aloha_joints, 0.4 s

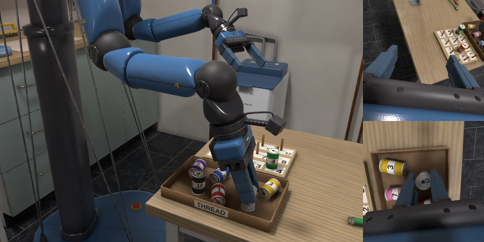R joints 39 10 85 8 -77 156, 479 -505 843, 33 -9 -94, -28 -96 0, 28. L joints -21 -3 110 30 -56 147, 511 -45 977, 54 -64 -54, -75 -66 3, 94. Torso joints 746. Base. Camera 398 -1051 1226, -9 91 -40, 100 9 0
[-0.359, -0.059, 1.911, 0.520, -0.982, 2.572, 1.00, 0.689, 0.181, 1.484, 0.141, -1.344, 2.725, 0.29, 0.746, 0.000, 0.000, 0.000]

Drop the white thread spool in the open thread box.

[-0.359, -0.060, 1.911, 0.520, -0.982, 2.572, 1.00, 0.689, 0.181, 1.493, 0.141, -1.352, 2.726, 0.40, 0.746, 0.000, 0.000, 0.000]
